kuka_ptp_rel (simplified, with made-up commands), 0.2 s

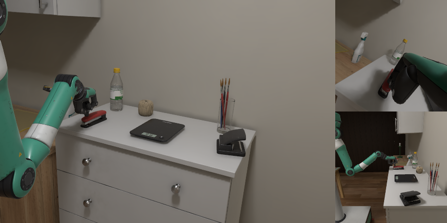R joints -16 4 120 -2 -66 9, 654 179 58, 34 16 -93, 93 12 36, 0, tips 29 54 100, 26 60 154, 9 54 93. Camera -312 -610 467, 88 38 -30, 41 -91 6

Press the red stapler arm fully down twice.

PTP_REL {A1 0.04, A2 0.38, A3 0.59, A4 0.06, A5 -0.94, A6 -0.08}
SET_index({index_x -0.2, index_y 0.0, index_z 0.1})
